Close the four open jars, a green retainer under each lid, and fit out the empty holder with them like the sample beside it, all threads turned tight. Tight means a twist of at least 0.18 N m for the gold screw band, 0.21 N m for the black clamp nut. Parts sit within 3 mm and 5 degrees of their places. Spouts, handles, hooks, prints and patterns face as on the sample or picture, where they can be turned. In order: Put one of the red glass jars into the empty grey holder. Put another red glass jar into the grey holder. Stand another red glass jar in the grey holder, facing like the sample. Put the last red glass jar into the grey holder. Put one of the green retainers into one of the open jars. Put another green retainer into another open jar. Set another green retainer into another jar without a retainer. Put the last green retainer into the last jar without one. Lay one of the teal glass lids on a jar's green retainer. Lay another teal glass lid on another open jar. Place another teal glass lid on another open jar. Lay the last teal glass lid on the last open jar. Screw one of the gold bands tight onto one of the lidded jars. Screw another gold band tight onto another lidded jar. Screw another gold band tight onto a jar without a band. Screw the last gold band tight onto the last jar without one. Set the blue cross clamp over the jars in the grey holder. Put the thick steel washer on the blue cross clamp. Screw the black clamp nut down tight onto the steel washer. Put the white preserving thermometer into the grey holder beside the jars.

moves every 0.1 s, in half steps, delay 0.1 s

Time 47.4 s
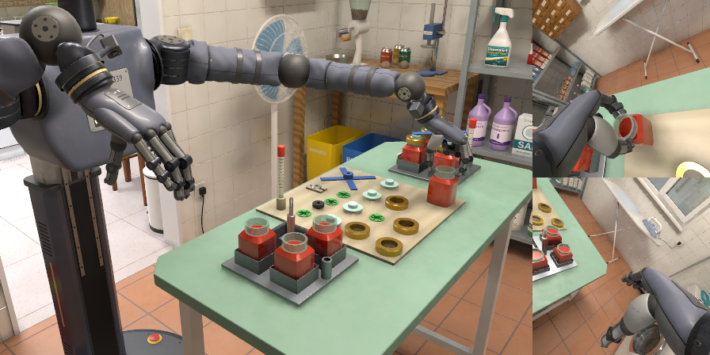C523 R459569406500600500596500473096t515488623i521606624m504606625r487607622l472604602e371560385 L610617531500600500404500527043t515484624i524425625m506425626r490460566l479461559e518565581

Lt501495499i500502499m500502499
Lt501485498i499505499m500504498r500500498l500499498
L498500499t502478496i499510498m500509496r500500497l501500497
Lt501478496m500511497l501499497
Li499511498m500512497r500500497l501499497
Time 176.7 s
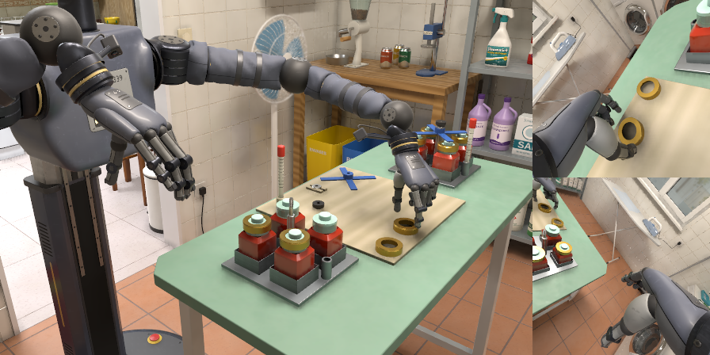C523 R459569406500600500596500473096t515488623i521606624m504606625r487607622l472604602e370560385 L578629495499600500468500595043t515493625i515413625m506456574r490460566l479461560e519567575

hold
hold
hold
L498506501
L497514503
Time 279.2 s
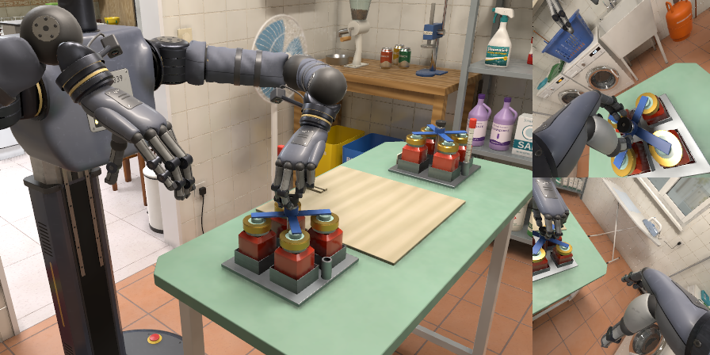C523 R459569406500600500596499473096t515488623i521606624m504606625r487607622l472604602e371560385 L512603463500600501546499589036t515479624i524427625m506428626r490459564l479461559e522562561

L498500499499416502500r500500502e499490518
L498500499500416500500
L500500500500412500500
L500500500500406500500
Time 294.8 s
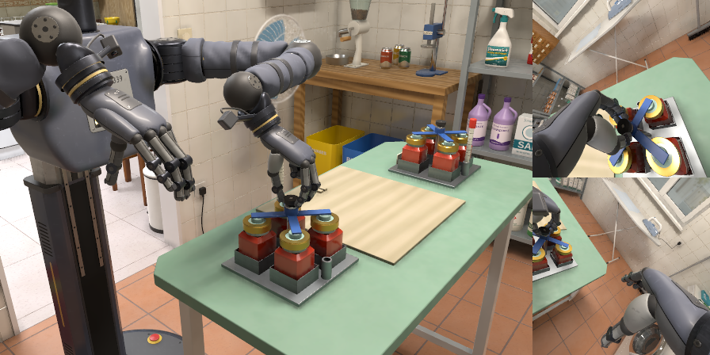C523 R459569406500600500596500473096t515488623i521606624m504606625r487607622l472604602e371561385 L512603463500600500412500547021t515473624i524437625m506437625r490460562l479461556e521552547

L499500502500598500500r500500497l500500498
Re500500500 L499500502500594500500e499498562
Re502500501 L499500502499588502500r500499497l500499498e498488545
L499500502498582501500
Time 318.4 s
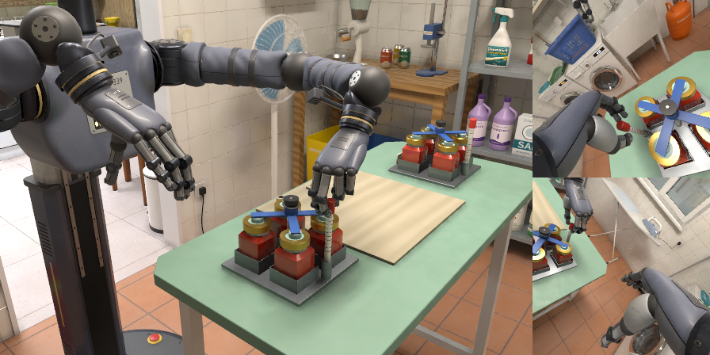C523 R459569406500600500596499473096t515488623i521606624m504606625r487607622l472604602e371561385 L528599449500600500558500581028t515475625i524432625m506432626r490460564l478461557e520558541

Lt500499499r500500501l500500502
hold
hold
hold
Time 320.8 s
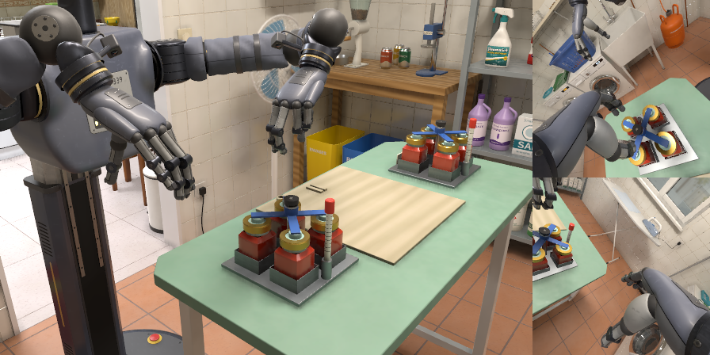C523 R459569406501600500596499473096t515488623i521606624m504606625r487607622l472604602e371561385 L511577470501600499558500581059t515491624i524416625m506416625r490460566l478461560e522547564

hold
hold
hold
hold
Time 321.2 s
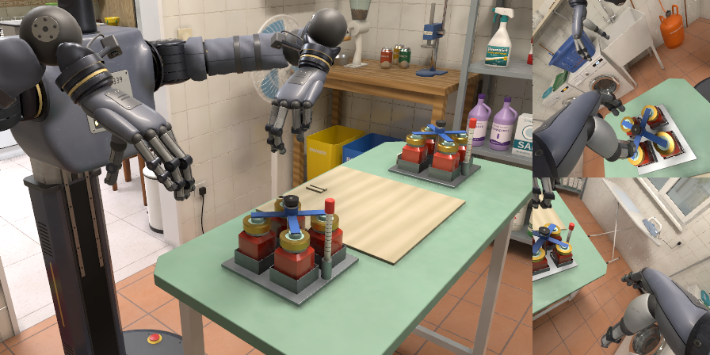C523 R459569406500600500596499473096t515488623i521606624m504606625r487607622l472604602e371561385 L511577470500600500558500581059t515491624i524416625m506416625r490460566l478461560e521548564

hold
hold
hold
hold
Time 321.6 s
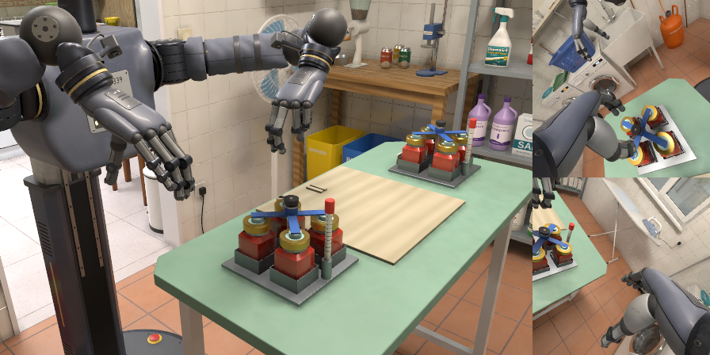C523 R459569406500600500596499473096t515488623i521606624m504606625r487607622l472604602e371561385 L511577470500600500558500581059t515491624i524416625m506416625r490460566l478461560e522548564

hold
hold
hold
hold
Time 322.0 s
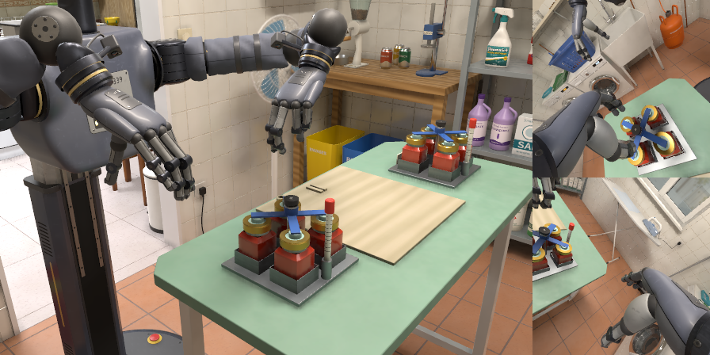C523 R459569406500600500596499473096t515488623i521606624m504606625r487607622l472604602e371561385 L511577470500600500558500581059t515491624i524416625m506416625r490460566l478461560e522548564

done
